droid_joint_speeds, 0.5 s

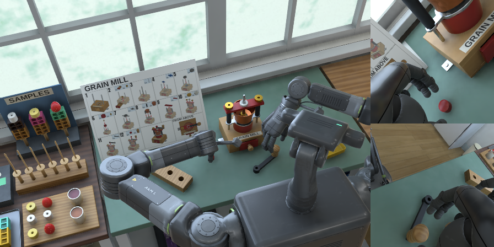R joints 74 44 -73 95 111 -80 -69, 425 -138 77, 0 0 -100, -43 90 0, 50, tips 15 14 124, 24 79 126, 6 79 125, -10 40 66, -21 39 59. L joints 89 39 -102 114 43 -63 74, 482 87 42, 0 0 -100, -96 27 0, 43, tips 15 -18 124, 24 -75 125, 6 -76 126, -10 -40 66, -21 -39 59. Torso joints 256. Base. Camera -462 348 1387, 63 -12 -77, -26 -96 -7

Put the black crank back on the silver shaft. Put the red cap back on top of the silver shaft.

[-0.09, -0.02, -0.02, -0.04, -0.07, 0.06, -0.07, 0.65, 0.000, 0.016, 0.000, 0.000, -0.022, 0.000, 0.000, -0.018, 0.000, 0.000, 0.000, 0.000, 0.000, 0.000, 0.000, -0.09, -0.05, -0.02, -0.08, -0.08, 0.04, 0.01, 0.73, 0.000, -0.014, 0.000, 0.000, 0.017, 0.000, 0.000, 0.021, 0.000, 0.000, 0.000, 0.000, 0.000, 0.000, 0.000, 0.000, 0.000, 0.000, 0.000]
